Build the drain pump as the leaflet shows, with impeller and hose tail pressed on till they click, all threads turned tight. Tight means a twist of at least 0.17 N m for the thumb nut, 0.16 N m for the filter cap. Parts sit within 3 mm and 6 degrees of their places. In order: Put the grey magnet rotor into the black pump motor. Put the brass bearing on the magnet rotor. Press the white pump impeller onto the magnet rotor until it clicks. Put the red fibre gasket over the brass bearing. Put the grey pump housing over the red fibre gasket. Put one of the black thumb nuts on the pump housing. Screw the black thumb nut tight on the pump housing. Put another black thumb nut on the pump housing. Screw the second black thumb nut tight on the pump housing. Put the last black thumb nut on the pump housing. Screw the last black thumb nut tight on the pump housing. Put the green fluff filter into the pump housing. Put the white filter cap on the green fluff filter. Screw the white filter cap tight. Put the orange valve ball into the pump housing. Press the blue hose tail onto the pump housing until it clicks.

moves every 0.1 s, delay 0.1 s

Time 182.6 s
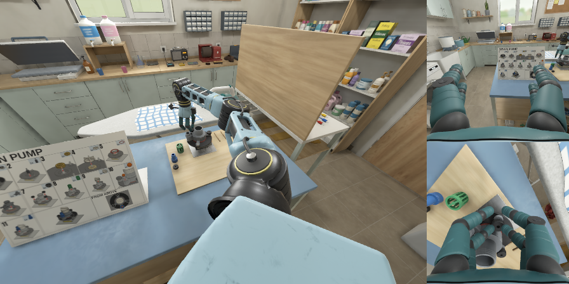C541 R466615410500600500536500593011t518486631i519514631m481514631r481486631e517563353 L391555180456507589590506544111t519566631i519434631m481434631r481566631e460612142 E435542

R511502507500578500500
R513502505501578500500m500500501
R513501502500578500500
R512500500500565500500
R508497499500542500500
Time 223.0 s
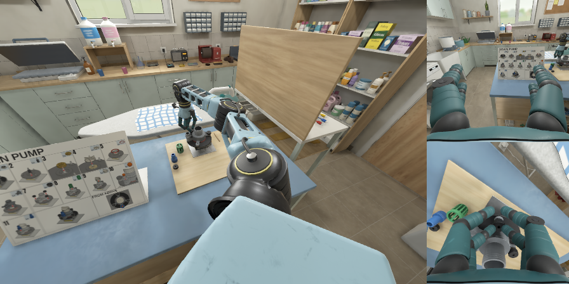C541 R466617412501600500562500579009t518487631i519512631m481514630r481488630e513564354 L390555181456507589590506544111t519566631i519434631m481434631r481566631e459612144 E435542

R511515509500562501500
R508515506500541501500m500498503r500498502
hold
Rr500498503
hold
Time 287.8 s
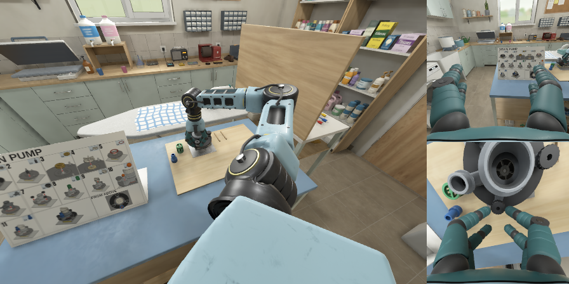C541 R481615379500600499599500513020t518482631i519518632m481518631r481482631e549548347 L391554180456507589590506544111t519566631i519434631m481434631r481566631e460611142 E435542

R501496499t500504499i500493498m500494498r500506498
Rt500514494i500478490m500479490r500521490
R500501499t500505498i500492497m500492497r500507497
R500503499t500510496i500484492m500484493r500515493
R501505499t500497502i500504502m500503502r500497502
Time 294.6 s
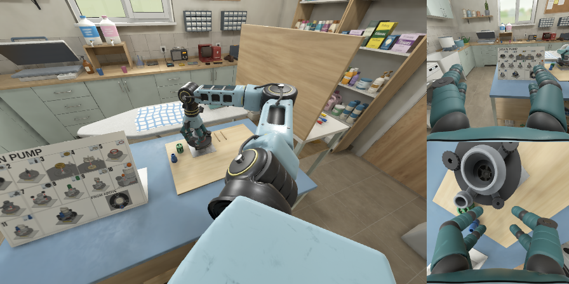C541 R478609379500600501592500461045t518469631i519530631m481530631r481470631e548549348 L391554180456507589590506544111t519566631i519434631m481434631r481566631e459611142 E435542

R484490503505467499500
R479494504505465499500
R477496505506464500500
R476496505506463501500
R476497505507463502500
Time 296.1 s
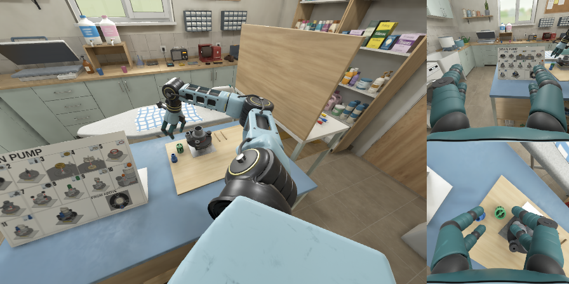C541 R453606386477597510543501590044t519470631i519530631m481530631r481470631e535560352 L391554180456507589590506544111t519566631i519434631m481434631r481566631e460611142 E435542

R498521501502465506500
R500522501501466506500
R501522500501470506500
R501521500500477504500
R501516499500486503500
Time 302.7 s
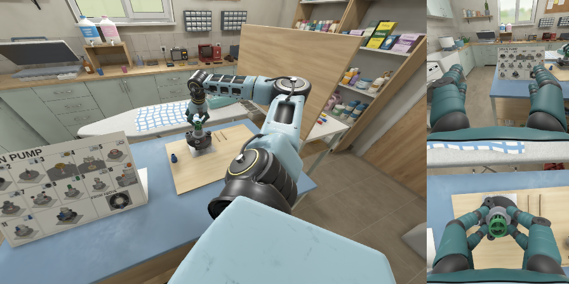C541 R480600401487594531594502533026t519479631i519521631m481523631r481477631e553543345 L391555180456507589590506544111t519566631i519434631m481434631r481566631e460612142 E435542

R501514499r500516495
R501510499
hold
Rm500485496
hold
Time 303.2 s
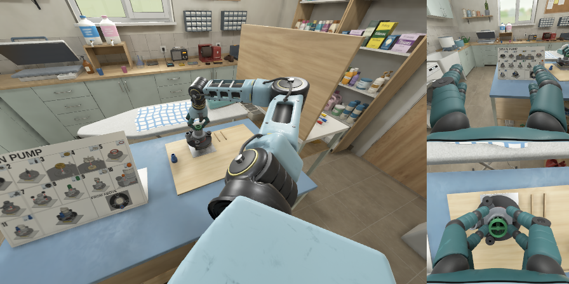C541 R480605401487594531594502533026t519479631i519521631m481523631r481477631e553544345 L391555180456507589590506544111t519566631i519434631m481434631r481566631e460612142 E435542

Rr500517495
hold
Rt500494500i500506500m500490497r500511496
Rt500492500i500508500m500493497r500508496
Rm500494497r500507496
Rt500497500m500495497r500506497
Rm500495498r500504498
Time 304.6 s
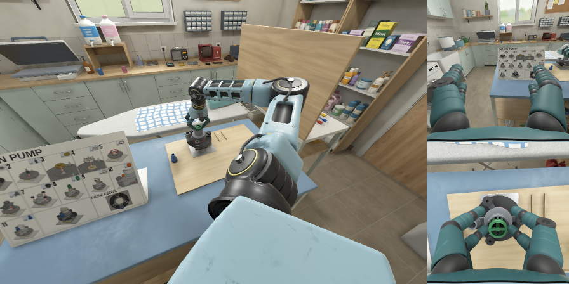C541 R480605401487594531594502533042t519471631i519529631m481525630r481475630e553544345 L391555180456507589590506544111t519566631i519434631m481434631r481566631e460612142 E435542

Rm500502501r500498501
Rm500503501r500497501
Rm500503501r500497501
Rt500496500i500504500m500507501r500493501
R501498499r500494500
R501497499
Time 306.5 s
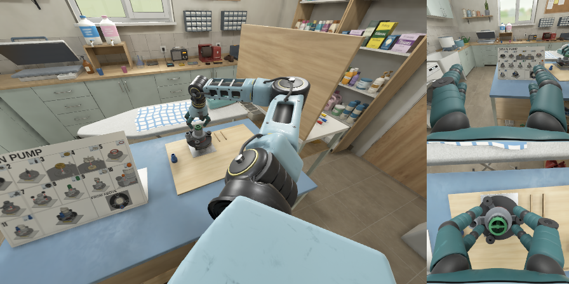C541 R480603401487594531594502533049t519467631i519533631m481533631r481467631e553543345 L391555180456507589590506544111t519566631i519434631m481434631r481566631e460612142 E435542

R517472498497492499500
R533479497495487497500r500499500
R553494497493483496500
R565507496493481496500
R572516496493481496500
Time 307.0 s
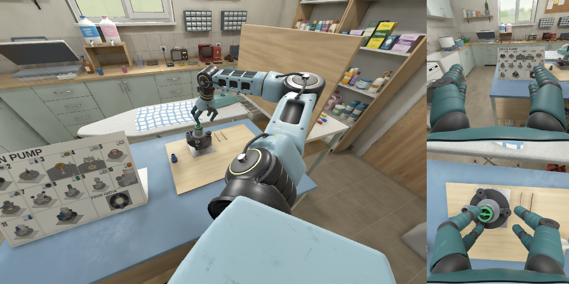C541 R491596401486596524588501547053t519465631i519534631m481535631r481466631e558540341 L391555180456507589590506544111t519566631i519434631m481434631r481566631e460612142 E435542

R574520496493481495500e526490474
R575522495493482494500
R575522495494481494500
R575522495494481494500
R575522495494481493500
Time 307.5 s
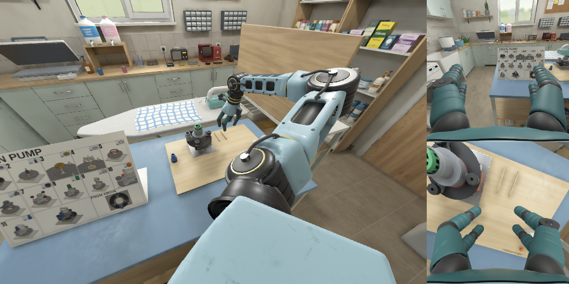C541 R521604399488599511573501569053t519465631i519534631m481535631r481466631e568534331 L390554180456507589590506544111t519566631i519434631m481434631r481566631e459611142 E435542

R574522495495481493500
R573522495495481492500
R570521495496482492500e509507492
R565520495497484493500
R549521496498487494500
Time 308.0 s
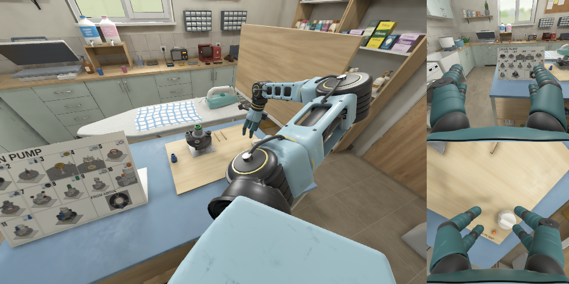C541 R551614397495600502552501585053t519465631i519534631m481535631r481466631e573536326 L390554180456507589590506544111t519566631i519434631m481434631r481566631e459611142 E435542

R531522497498490495500
R514517498
hold
hold
hold
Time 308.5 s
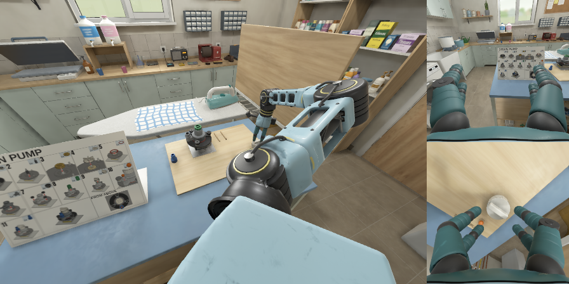C541 R562621396500600500543500590053t519465631i519534631m481535631r481466631e574539326 L390555180456507589590506544111t519566631i519434631m481434631r481566631e459612142 E435542

hold
hold
hold
R499500500
hold
hold
R499499500
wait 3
R500510499
R499520499
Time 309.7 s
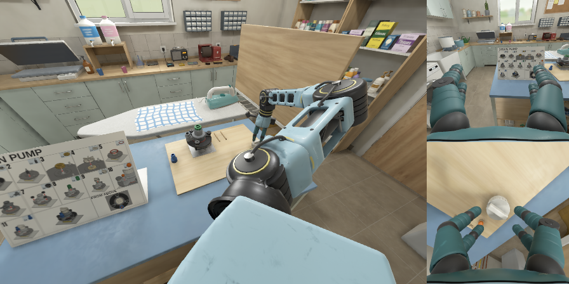C541 R561621396500600500543500590053t519465631i519534631m481535631r481466631e573539326 L390555180456507589590506544111t519566631i519434631m481434631r481566631e459612142 E435542

R499528500
R500529500
R500524499
R500518499
R500510499
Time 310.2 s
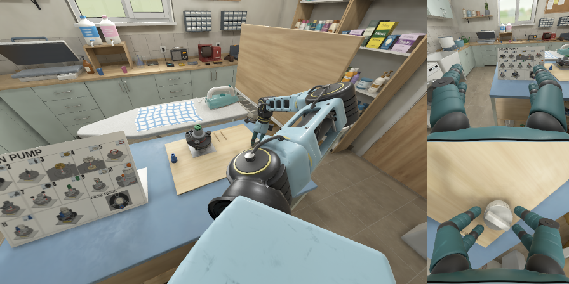C541 R561631396500600499543501590053t519465631i519534631m481535631r481466631e572542329 L390554180456507589590506544111t519566631i519434631m481434631r481566631e459612142 E435542

hold
hold
hold
Rt500505500i500495500m500495500r500505500
hold
Rt500505500i500495500m500495500r500505500
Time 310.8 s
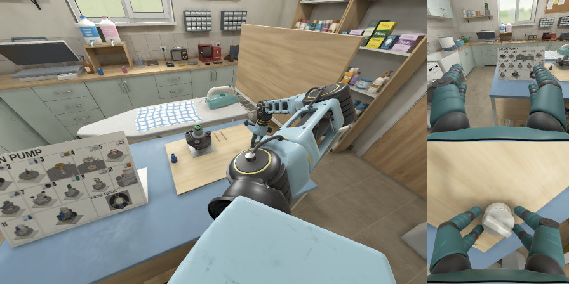C541 R561634396500600500543500591051t519466631i519534631m481534631r481466631e571543330 L390555180456507589590506544111t519566631i519434631m481434631r481566631e459612142 E435542

Rt500505500i500495500m500495500r500505500
Rt500504499i500494499m500494499r500506499
Rt500515496i500477493m500477493r500522493
Rt500519494i500470489m500469489r500530489
Rt500515496i500476492m500475492r500525492
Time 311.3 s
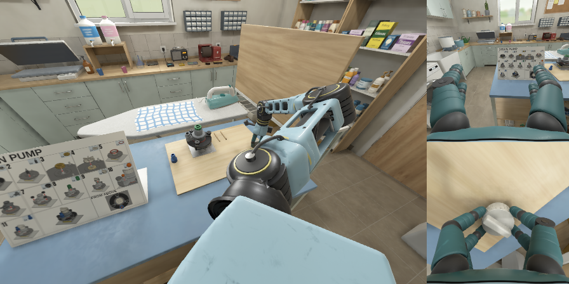C541 R561634396500600500543500590035t519474630i519525631m481526631r481474630e571543330 L390555180456507589590506544111t519566631i519434631m481434631r481566631e459612142 E435542

Rt499509498i500485496m500484496r500516496
Rt499507499i500488497m500487497r500513497
Rt499506499i500490497m500489497r500511497
Rt499505499i500491498m500490498r500510498
Ri500492498m500491498r500509498
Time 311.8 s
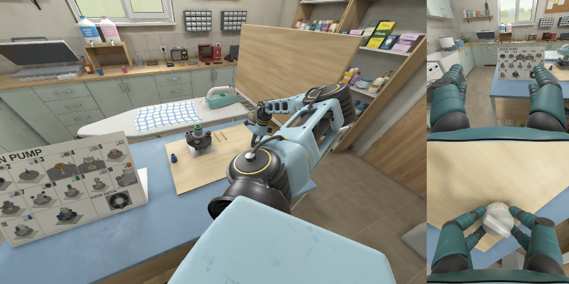C541 R561634396500600500543500590035t519474630i519525631m481526631r481474631e571543330 L390555180456507589590506544111t519566631i519434631m481434631r481566631e459612142 E435542

Rt500505499i500493498m500491498r500508498
Rm500491498
R499493499500499500500t500504499i500494498m500492498
R499481499500497500500
R488472499500492500500i500493499m500491498
R469468500500485501500t499505499i500491499m500490498r500510498
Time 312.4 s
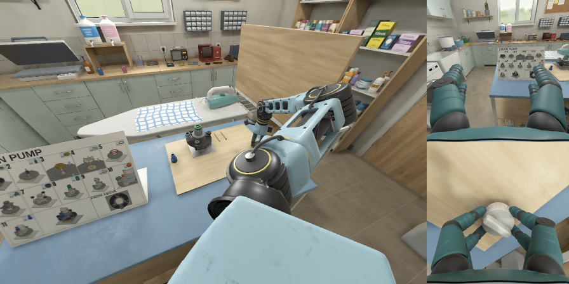C541 R561632396500600500542500591035t519474630i519526630m481527631r481473631e572542329 L390554180456507589590506544111t519566631i519434631m481434631r481566631e459612142 E435542

R450467500500479501500t499507498i500488497m500487496r500513496e497494501
R437467501500476500500t499509498i500485496m500485496r500515496e493496506
R432467501500474500500i500484495m500483495r500517495e490500511
R430467501500474500500r500516496e487501514
R430467500500473500500i500485496m500484496e484505518
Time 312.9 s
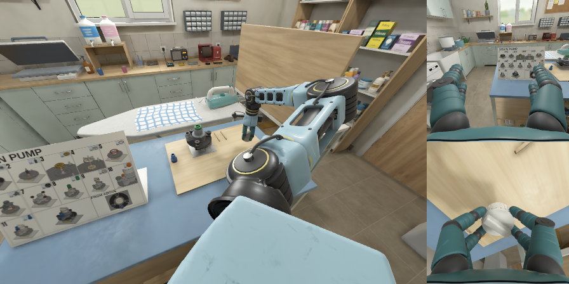C541 R543618397500600500516500599035t519474630i519526631m481527631r481474631e570539330 L390554180456507589590506544111t519566631i519434631m481434631r481566631e459611142 E435542

R430467500500473500500i500486496m500485496r500515496
R429467500500473501500
R429467500500473501500
R429467500500473501500
R430467500500473500500
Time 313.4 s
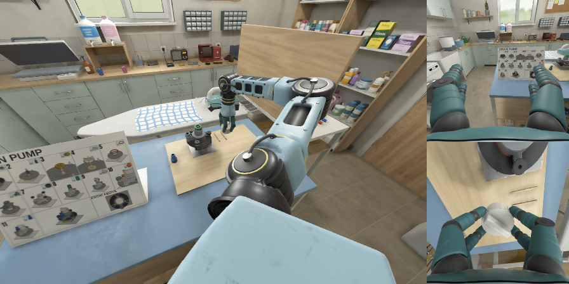C541 R514605397500600500477500597035t519474630i519526631m481526631r481474631e562542338 L391555180456507589590506544111t519566631i519434631m481434631r481566631e459612142 E435542

R432468500500474500500
R435470500500475500500
R445478500500479501500
R460491499500484501500
R477500499500489500500
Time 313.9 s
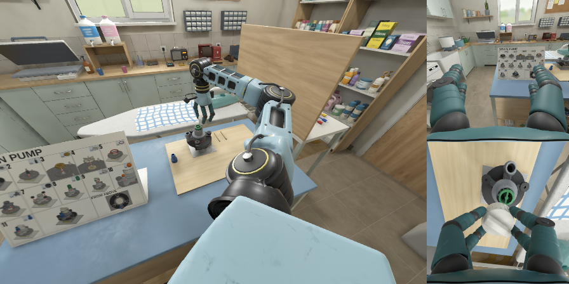C541 R487592398500600500444500583035t519474630i519526631m481526631r481474631e545552349 L391555180456507589590506544111t519566631i519434631m481434631r481566631e460612142 E435542

hold
R497501499t500504499i500492498m500491498r500509498
hold
hold
Rt499506499i500490498m500489497r500512497
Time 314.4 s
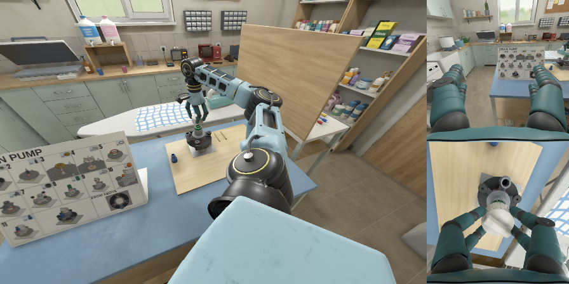C541 R481593398500600500437500577036t519474630i519526631m481527631r481473631e539554351 L391555180456507589590506544111t519566631i519434631m481434631r481566631e460612142 E435542

Rt499507499i500489497m500488497r500513497
hold
hold
Rm500489497r500512497
Rt500506498i500490497r500511497
R501499498t500505499i500491498m500490498
R502499498r500510498
Rt499506499r500511497
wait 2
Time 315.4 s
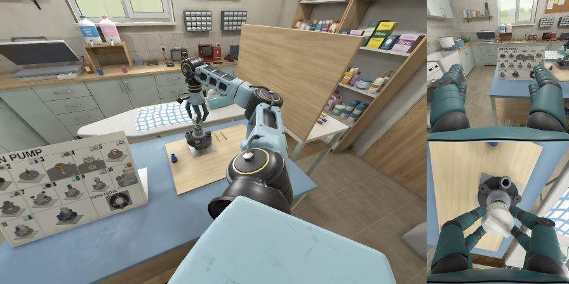C541 R481593398500600500437500577036t519474630i519526631m481527631r481473631e540554351 L391555180456507589590506544111t519566631i519434631m481434631r481566631e460612142 E435542

R500509499
R500519500
R501526500
R501526499
R501521499i500489497m500488496r500512497
R501515499t500507498i500487496m500486496r500513496
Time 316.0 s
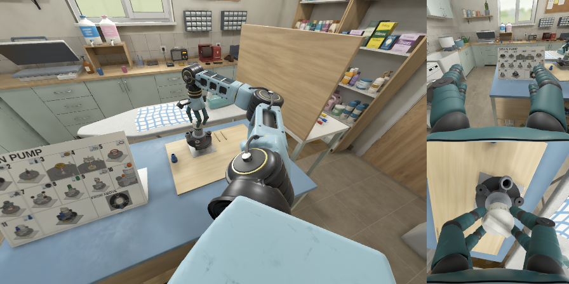C541 R481600398500600500437500577036t519474630i519526631m481527631r481474631e541554351 L391555180456507589590506544111t519566631i519434631m481434631r481566631e460612142 E435542

R501509499t500506499i500489498m500488497r500512497
Rt500505499i500491498m500490498r500510498
Ri500490498r500510498
Rt500507499i500488497m500487497r500512497
Rt499508498i500486496m500485496r500514496
Rt499509498i500484496m500483496r500516496
R501500499500512501500t499508498i500485496m500484496r500514496
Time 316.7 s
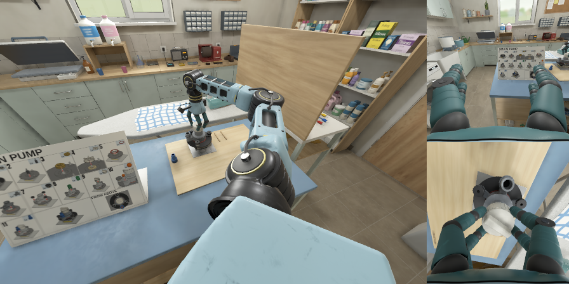C541 R481604398500600500437500577035t519475630i519526631m481527631r481474630e541554351 L391555180456507589590506544111t519566631i519434631m481434631r481566631e460612142 E435542

R501500499500534501500t500507498i500486496m500485496
R501500499500555500500i500487497m500486496r500512497
R501500499500568500500
R501500499500573500500
R501500498500574500500i500486496m500485496r500513496
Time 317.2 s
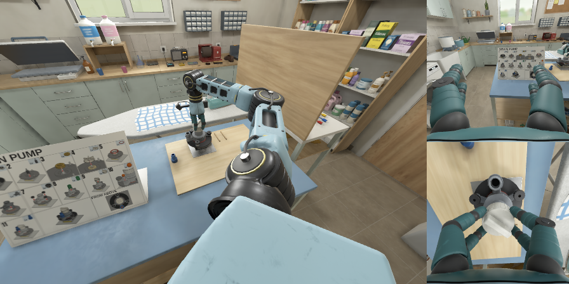C541 R481604398500600500481500598035t519475630i519526631m481527631r481474630e541554351 L391555180456507589590506544111t519566631i519434631m481434631r481566631e460612142 E435542

R501500498500574500500
R501500498500574500500t499508498i501485496m501484496r501514496
R501500498500574500500
R501500498500574500500
R501500498500574500500i501484496
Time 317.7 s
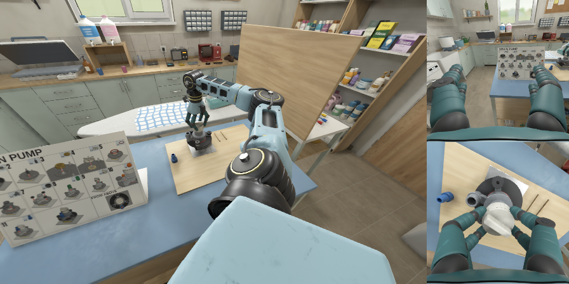C541 R481604398500600500576500566035t519475630i519526631m481527631r481474630e541555350 L391555180456507589590506544111t519566631i519434631m481434631r481566631e460612142 E435542

R501500498500574500500
R501500498500574500500
R501500498500574500500
R501500498500574500500t500509498m501484495r501516496
R500500498500574500500t500510498m501483495r501517496
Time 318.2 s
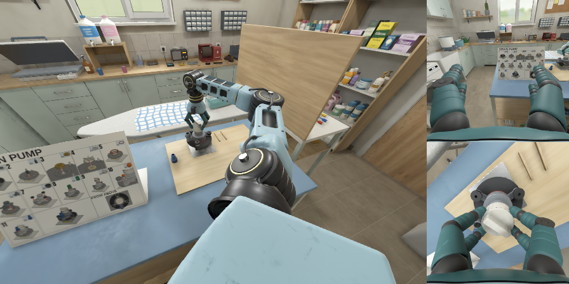C541 R481604398500600500594500467035t519474630i519526631m481526631r481474630e541555350 L391555180456507589590506544111t519566631i519434631m481434631r481566631e460612142 E435542

R500500498500574500500i501484495r501518495
R500500499500574500500
R501500499500574500500r501517495
R501500499500574500500i501485496m501484496
R501500499500574500500t499509498i501486496m501485496r501516496
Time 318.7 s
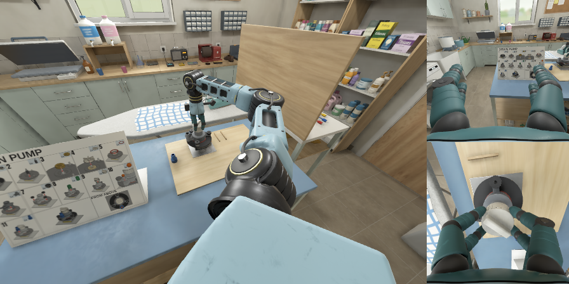C541 R481604398500600500518500402035t519474630i519525631m481526631r481474630e541555350 L391555180456507589590506544111t519566631i519434631m481434631r481566631e460612142 E435542

R501500499500574500500
R501500499500574500500
R501500499499574500500
R501500499499574500500i501486496m501486496r501515496
R501500499500574500500i501487496m501486496r501515496
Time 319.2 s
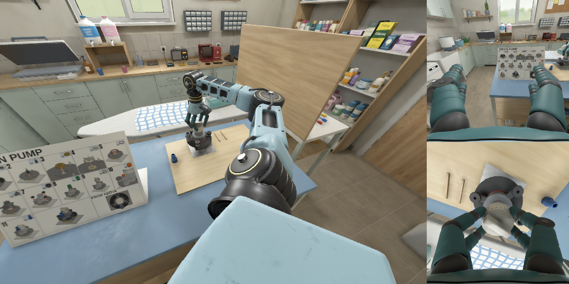C541 R481604398500600500424500435035t519474630i519525631m481526631r481474630e541555351 L391555180456507589590506544111t519566631i519434631m481434631r481566631e460612142 E435542

R501500499500562500500i501487496m501486496r501515496
R501500499500539500500i501486496m501485496r501515496
R501500499500518501500
hold
hold
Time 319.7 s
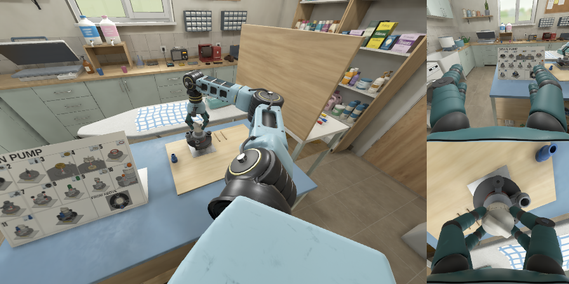C541 R481605398500600500400500505035t519474630i519526631m481526631r481474630e541555351 L391555180456507589590506544111t519566631i519434631m481434631r481566631e460612142 E435542

hold
Rt500507498i501489497m501488497r501512497
Rt500502499i500496499m500496499r500504499
Rt500499500i500501500m500501500r500499500
Rt500497500i500503500m500503500r500497500
Rt500495500i500505500m500505500r500495500
Ri500504500
hold
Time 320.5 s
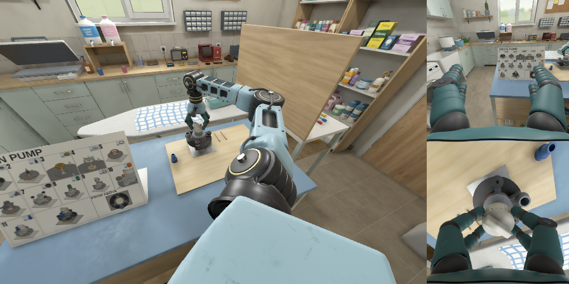C541 R481605398500600500400500506043t519470630i519530631m481530631r481470630e541555350 L391555180456507589590506544111t519566631i519434631m481434631r481566631e460612142 E435542

Ri500502500
R501499499500497500500t500499501r500498501
R501499498500477500500t500498501
R500498498500453500500
R500498498500435500500i500501500
R501498499500428500500
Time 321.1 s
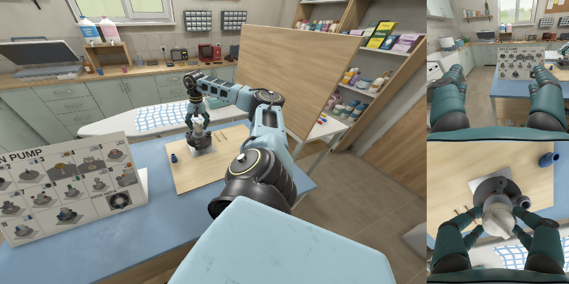C541 R481605398500600500401500485048t519467631i519532631m481532631r481467631e541555350 L391555180456507589590506544111t519566631i519434631m481434631r481566631e460612142 E435542

R501499499501426500500
R501499499501425500500
R501499499501424500500
R501499500500424500500
R501499500500424500500
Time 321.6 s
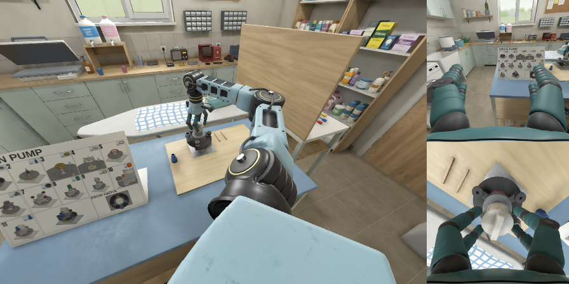C541 R481604398500600500463500407049t519467631i519533631m481532631r481467631e542555350 L391555180456507589590506544111t519566631i519434631m481434631r481566631e460612142 E435542

R500500500500424500500
R500499499501424500500
R500499499501425500500
R501499499501425500500
R501499499500425500500
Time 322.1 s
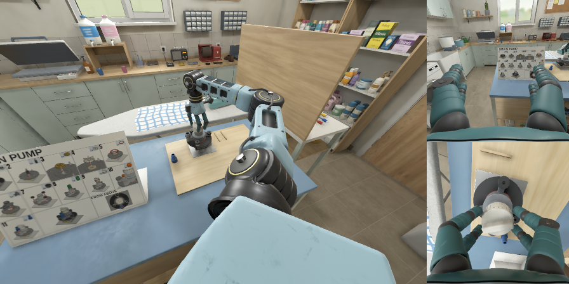C541 R481604398500600500565500424049t519467631i519533631m481532631r481467631e541555350 L391555180456507589590506544111t519566631i519434631m481434631r481566631e460612142 E435542

R500500499500424500500
R500499499500424500500
R500499499500424500500
R501499499500425500500
R501499499500425500500
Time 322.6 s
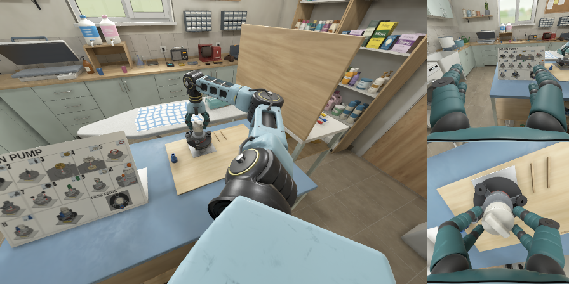C541 R481604398500600500598500520049t519467631i519533631m481532631r481467631e541555351 L391555180456507589590506544111t519566631i519434631m481434631r481566631e460612142 E435542

R501499499500425501500
R501499499500424501500
R501499499500424500500
R501499499501424500500
R500500499500424500500
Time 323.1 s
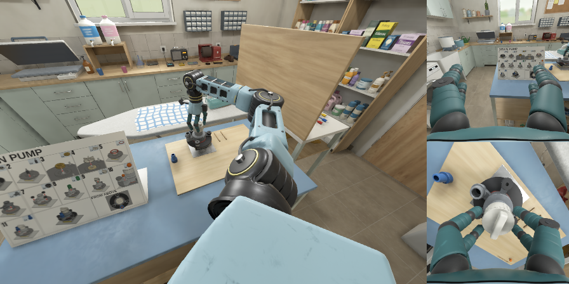C541 R481604398500600500529500596049t519467631i519533631m481532631r481467631e541555351 L391555180456507589590506544111t519566631i519434631m481434631r481566631e460612142 E435542

R501500499500425500500
R500500498500429500500
R501499499500448500500
hold
R501499499500489500500
